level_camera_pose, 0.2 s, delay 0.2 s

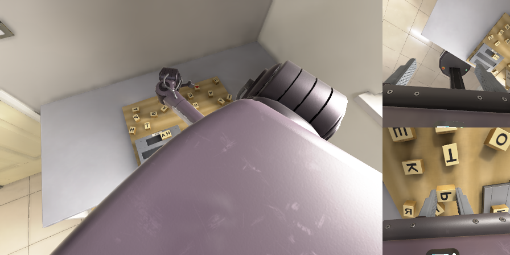R -82 694 461, 0 100 0, 33 0 -95, 33. L -499 217 102, 0 100 0, 64 0 77, 110. Base. Head -50 64. Camera 759, 0 90 44, 100 0 0
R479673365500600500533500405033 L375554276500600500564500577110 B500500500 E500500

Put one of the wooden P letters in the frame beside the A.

R472670349498600505535505407020 E501500
